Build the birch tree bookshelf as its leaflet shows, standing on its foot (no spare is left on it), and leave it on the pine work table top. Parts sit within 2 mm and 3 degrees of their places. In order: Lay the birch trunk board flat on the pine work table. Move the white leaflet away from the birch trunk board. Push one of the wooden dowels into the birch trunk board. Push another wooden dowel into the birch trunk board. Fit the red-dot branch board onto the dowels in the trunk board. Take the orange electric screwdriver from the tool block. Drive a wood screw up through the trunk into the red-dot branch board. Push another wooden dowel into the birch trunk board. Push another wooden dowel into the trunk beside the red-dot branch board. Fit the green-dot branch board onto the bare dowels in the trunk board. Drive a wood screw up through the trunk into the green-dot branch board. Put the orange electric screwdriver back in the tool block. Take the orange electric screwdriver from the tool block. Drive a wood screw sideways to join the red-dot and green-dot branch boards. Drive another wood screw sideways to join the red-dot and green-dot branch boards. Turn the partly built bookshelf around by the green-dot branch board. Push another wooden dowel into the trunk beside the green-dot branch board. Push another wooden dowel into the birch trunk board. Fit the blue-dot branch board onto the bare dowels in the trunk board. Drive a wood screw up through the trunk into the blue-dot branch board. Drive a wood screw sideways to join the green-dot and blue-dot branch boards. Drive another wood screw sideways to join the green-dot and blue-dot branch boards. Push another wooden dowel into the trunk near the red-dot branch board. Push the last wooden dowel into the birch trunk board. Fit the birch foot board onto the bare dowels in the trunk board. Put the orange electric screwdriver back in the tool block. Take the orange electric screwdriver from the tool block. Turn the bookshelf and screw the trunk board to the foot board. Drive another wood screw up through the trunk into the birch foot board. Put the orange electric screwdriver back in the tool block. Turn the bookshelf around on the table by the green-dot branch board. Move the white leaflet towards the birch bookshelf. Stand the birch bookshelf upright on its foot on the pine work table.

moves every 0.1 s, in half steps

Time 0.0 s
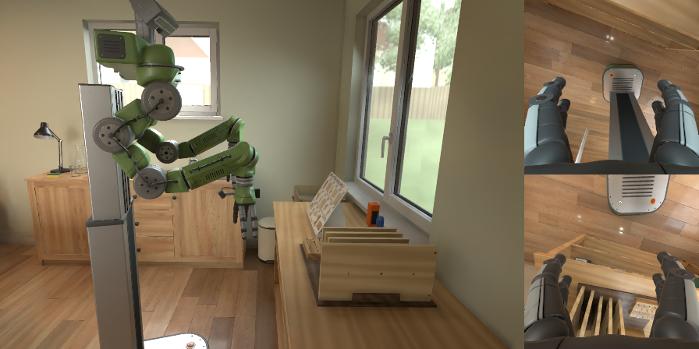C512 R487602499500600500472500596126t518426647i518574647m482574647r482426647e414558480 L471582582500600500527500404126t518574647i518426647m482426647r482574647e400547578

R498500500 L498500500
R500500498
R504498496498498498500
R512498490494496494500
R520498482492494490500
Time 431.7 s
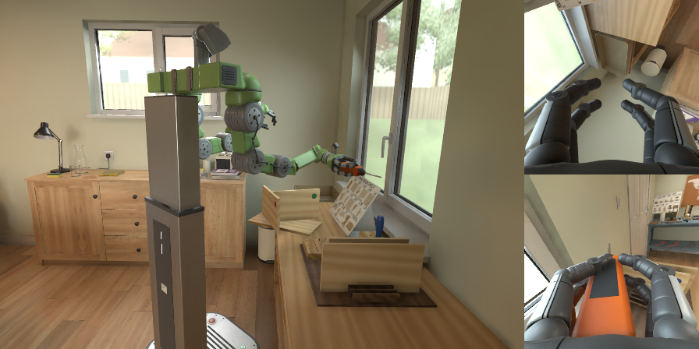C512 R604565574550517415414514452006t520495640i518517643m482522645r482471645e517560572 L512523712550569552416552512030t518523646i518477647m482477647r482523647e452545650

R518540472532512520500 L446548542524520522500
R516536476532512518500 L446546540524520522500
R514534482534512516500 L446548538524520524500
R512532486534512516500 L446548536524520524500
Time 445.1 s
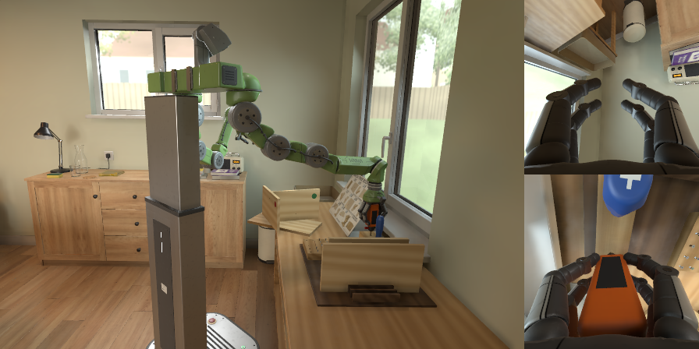C512 R628624576501600499401500486032t519477645i518525646m482526646r482475646e554546557 L485548732543564564417500556030t518523646i518477647m482477647r482523647e435568649

hold
hold
R496492500
hold
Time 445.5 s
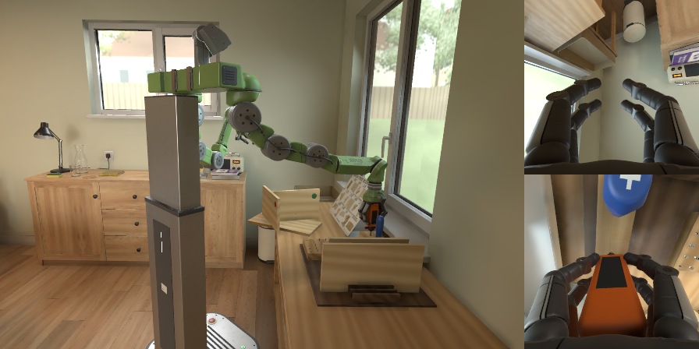C512 R628623576501600499401500486032t519477645i518525646m482526646r482475646e554546557 L485548732543564564417500556030t518523646i518477647m482477647r482523647e435568649

hold
hold
hold
R496490500
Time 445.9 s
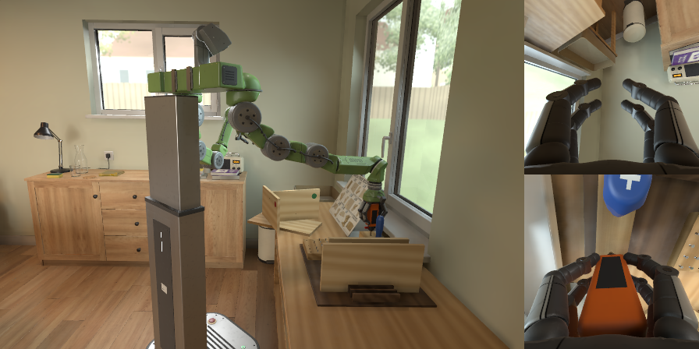C512 R628623576501600499401500486032t519477645i518525646m482526646r482475646e553546557 L485548732543564564417500556030t518523646i518477647m482477647r482523647e435568649

R496484500
R496476500
R496468500
R496458500
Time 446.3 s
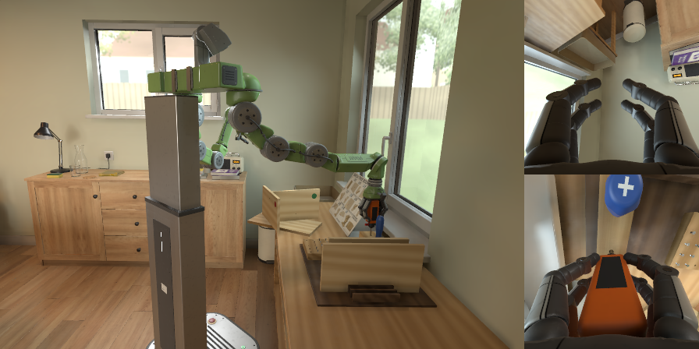C512 R628618576501600499401501486032t519477645i518525646m482526646r482475646e553545557 L485548732543564564417500556030t518523646i518477647m482477647r482523647e435568649

R496452500
R496446500
R496444500
R496446500
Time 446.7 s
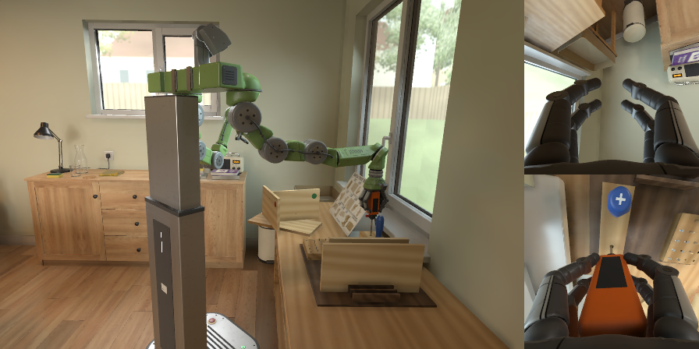C512 R628608576501600499401501486032t519477645i518525646m482526646r482475646e552542557 L485548732543564564417500555030t518523646i518477647m482477647r482523647e435568649

R496452498
R496462498
R496474498
R496486500
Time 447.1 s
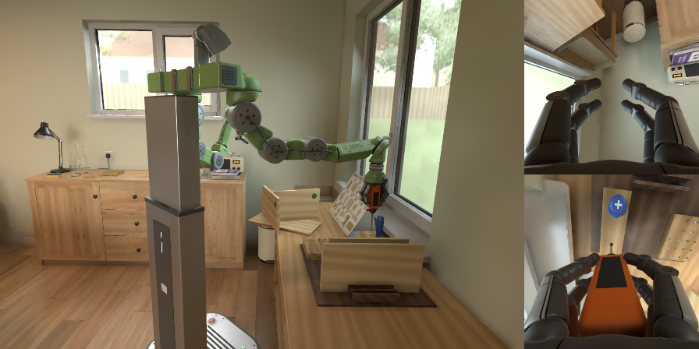C512 R628602576501600499401501486032t519477645i518525646m482526646r482475646e552539557 L485548732543564564417500556030t518523646i518477647m482477647r482523647e435568649

hold
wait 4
Ri501450468m501449467r501550467
R496498498
hold
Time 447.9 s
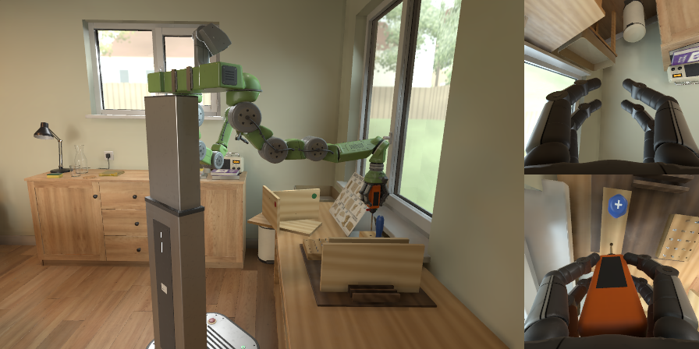C512 R628602576501600499401500486032t519477645i518525646m482526646r482475646e552539557 L485548732543564564417500556030t518523646i518477647m482477647r482523647e435568649

R496496500
hold
R496492502500502500500 L494500500
R488486514500510500500 L488510498494500506500
R480476528500520500500 L480524496486502510500
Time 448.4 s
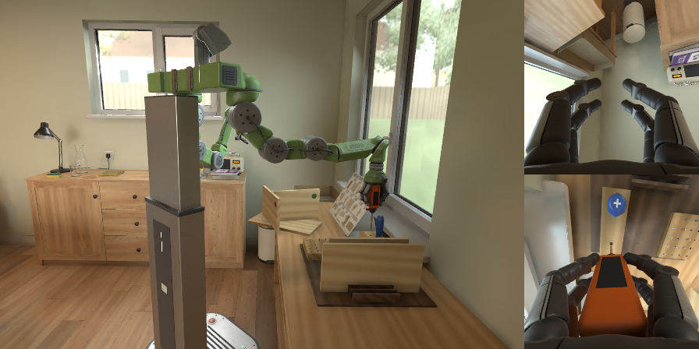C512 R627601577500600499401500489032t519477645i518525646m482526646r482475646e552539558 L484549732541566563417499555030t518523646i518477647m482477647r482523647e434567649

R472468542500528500500 L474536494478504514500
R468460552502534500500 L468544494474504518500
R464460556502538502500t499535482i501450468m501448467r501550467e488490526 L464548494472504522500e500486510
R466460556500538502500i501450468m501448467r501550467 L464548492472504522500
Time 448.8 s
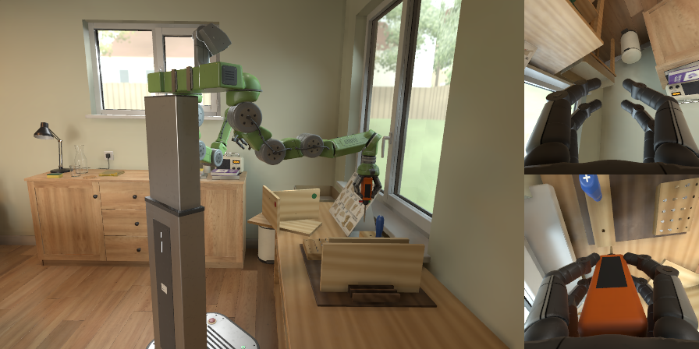C512 R621594587500600500401500512032t519477645i518525646m482526646r482475646e548537562 L478559730534580549418499558030t518523646i518477647m482477647r482523647e433564651

R468464554500538502500i501450468m501448467r501550467 L464548492472504522500
R470464552500538502500i501450468m501448467r501550467e492488526 L466548492470504522500e498484508
R468468548500538502500i501450468m501449467r501550467 L464548492470504522500
R468470546500538502500i501450468m501449467r501550467 L466548492472504522500
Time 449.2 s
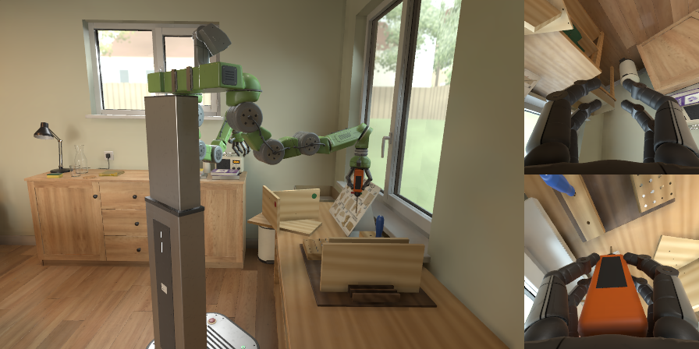C512 R615588599499600499408500539032t519477645i518525646m482526646r482475646e545534567 L471570728521593530420499561030t518523646i518477647m482477647r482523647e433559654

R466472542502540502500i501450468m501448467r501550467 L466550492472506522500
R466474540502540502500i501450468m501448467r501550467e488494520 L466550492472504522500
R464480536500538502500i501450468m501448467r501550467 L468546492474504520500
R464484532498538502500i501450468m501448467r501550467 L472540492476504518500
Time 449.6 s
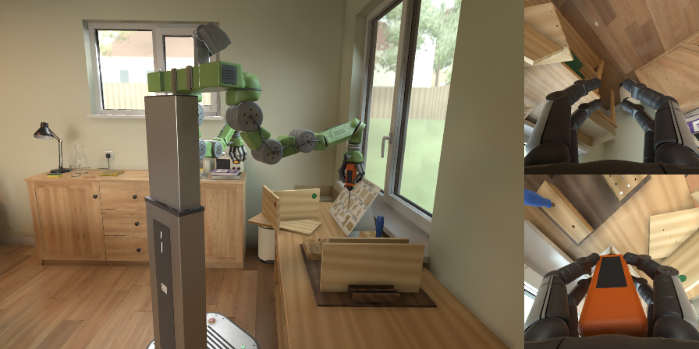C512 R608583607499600500423499564032t519477645i518525646m482526646r482475646e542532571 L464581726507599510423499564030t518523646i518477647m482477647r482523647e433553657

R464486530498538502500i501450468m501448467r501550467e486500516 L478530492482502512500
R464488530500538500500i501450468m501448467r501550467 L484518494490502508500
R462492530500538500500i501450468m501448467r501550467e484504514 Le498460496
R460494526500538502500i502450468m501448467r501550467e484502514 L496500496498500502500
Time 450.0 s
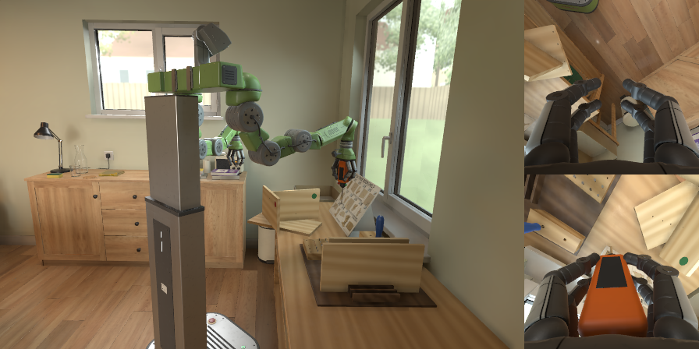C512 R601582614498600500444499583032t519477645i518525646m482526646r482475646e537533573 L460586725500600500424500565030t518523646i518477647m482477647r482523647e433551658

R460500528500538502500i502450468m502448467r502550467
R460504530500538502500i502450468m502448467r502550467
R458506532498538502500i502450468m502448467r502550467e480508516
R456506534498538500500i502450468m502448467r502550467
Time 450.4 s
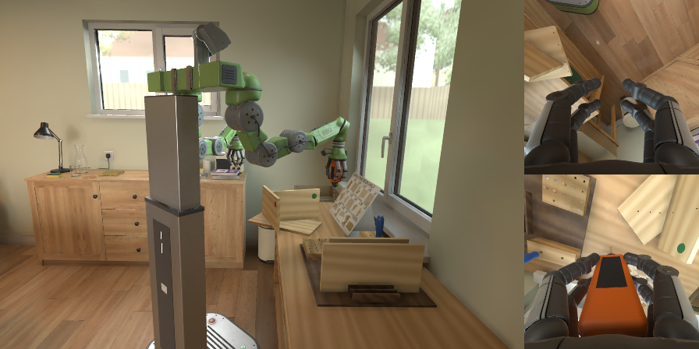C512 R593583621497600500469500595032t519477645i518525646m482526646r482475646e533534576 L460586725500600499424500565030t518523646i518477647m482477647r482523647e433550658

R454510536498538500500i502450468m502448467r502550467
R454510536500540500500i502450468m502448467r502550467
R454510538500538500500i502450468m502448467r502550467e480512518
R454512538498538500500i502450468m502448467r502550467e482516520
